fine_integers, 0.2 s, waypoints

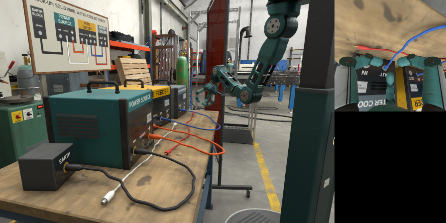R 541 31 88, 24 46 -86, -56 79 26, 37, tips 0 -27 136, 23 13 136, -23 13 137. Base. Camera -474 959 344, 82 -53 -22, -55 -84 -1
54066,3094,8840,-7396,26135,5473,3686,0,-2714,13622,2274,1313,13649,-2321,1340,13694,0,0,0

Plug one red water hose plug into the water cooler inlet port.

62402,1220,5840,-16690,25519,1138,3753,0,-2693,13616,2326,1339,13605,-2376,1410,13685,-2,0,-3
